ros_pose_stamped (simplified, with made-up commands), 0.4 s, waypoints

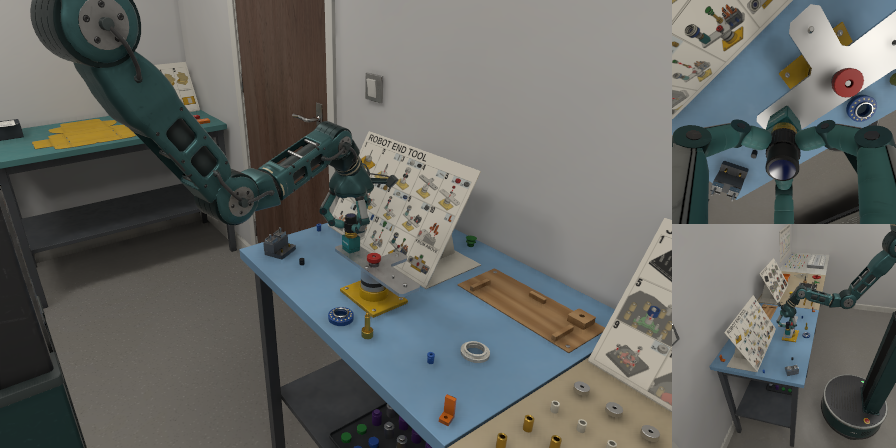R 574 110 993, 0 1 -100, -93 -36 0, 27, tips 0 -22 136, 18 10 136, -20 11 136. Base. Camera -56 -765 1529, 50 75 -44, 83 -56 -2
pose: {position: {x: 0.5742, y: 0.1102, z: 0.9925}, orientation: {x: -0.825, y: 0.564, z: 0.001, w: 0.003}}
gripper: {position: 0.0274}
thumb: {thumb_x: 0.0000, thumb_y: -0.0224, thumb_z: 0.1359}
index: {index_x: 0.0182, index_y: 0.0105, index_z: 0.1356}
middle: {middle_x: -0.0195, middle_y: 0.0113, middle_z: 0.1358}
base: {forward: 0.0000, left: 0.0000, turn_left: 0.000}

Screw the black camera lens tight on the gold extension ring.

pose: {position: {x: 0.5750, y: 0.1098, z: 0.9913}, orientation: {x: -0.826, y: 0.564, z: 0.000, w: 0.002}}
gripper: {position: 0.0303}
thumb: {thumb_x: 0.0000, thumb_y: -0.0244, thumb_z: 0.1361}
index: {index_x: 0.0194, index_y: 0.0106, index_z: 0.1356}
middle: {middle_x: -0.0206, middle_y: 0.0113, middle_z: 0.1358}
base: {forward: 0.0000, left: 0.0000, turn_left: -0.001}
